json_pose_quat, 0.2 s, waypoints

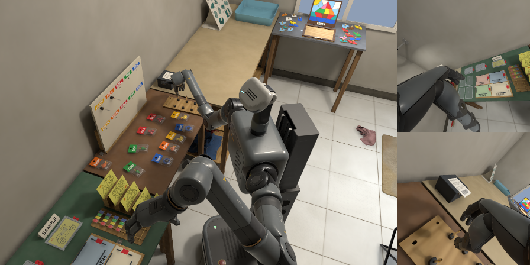R 304 -804 871, 0 -6 -100, -23 -97 5, 41, tips 17 18 123, 26 75 124, 6 75 124, -15 75 121. L 467 387 1355, 0 0 -100, -100 0 0, 96, tips 17 13 122, 29 -106 123, 6 -107 125, -18 -107 121. Base. Camera 414 777 2098, -11 -69 -71, -99 15 1
{"right": {"position": [0.304, -0.804, 0.871], "rotation": [0.028, 0.993, -0.118, 0.003], "gripper": 0.041, "thumb": [0.017, 0.018, 0.123], "index": [0.026, 0.075, 0.124], "middle": [0.006, 0.075, 0.124], "ring": [-0.015, 0.075, 0.121]}, "left": {"position": [0.467, 0.387, 1.355], "rotation": [0.000, 0.707, -0.707, 0.000], "gripper": 0.096, "thumb": [0.017, 0.013, 0.122], "index": [0.029, -0.106, 0.123], "middle": [0.006, -0.107, 0.125], "ring": [-0.018, -0.107, 0.121]}, "base": [0.000, 0.000, 0.000]}

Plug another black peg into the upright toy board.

{"right": {"position": [0.303, -0.805, 0.845], "rotation": [0.032, 0.992, -0.121, 0.003], "gripper": 0.034, "thumb": [0.017, 0.022, 0.123], "index": [0.026, 0.072, 0.124], "middle": [0.006, 0.070, 0.124], "ring": [-0.015, 0.070, 0.121]}}
